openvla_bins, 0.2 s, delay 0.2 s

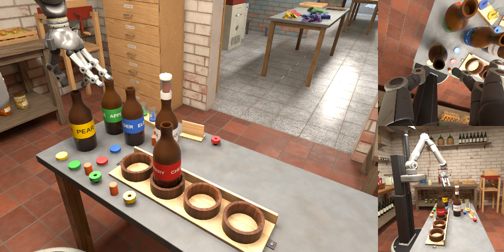R -394 -153 902, 4 86 50, 98 6 -18, 51, tips 0 -38 176, 30 116 164, 0 36 178, -30 116 164. Camera 612, 3 -85 -52

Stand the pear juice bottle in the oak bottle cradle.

128 128 129 128 128 128 87 128 128 128 128 129 128 128 128 128 128 129 128
